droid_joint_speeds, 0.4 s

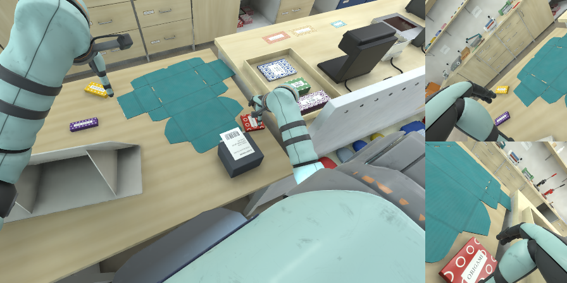R joints 1 18 22 103 41 -84 27, 408 -453 60, 0 0 -100, 95 -33 0, 81, tips 13 -11 103, 18 89 104, 3 89 105. L joints 68 11 -35 92 75 -139 108, 517 -20 334, 0 0 -100, -100 0 0, 81, tips 13 10 103, 18 -89 104, 3 -89 105. Torso joints 340. Base. Head -32 56. Camera 73 -39 656, 44 -29 -85, -52 -85 2

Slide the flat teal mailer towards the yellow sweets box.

[0.05, 0.02, 0.05, 0.17, 0.12, -0.28, 0.13, 0.15, 0.000, 0.026, 0.003, 0.000, -0.040, 0.003, 0.002, -0.028, 0.000, 0.00, 0.00, 0.00, 0.00, 0.00, 0.00, 0.00, 0.00, 0.000, 0.000, 0.000, 0.000, 0.000, 0.000, 0.000, 0.000, 0.000, 0.000, 0.000, 0.000, 0.000, 0.00, 0.00]
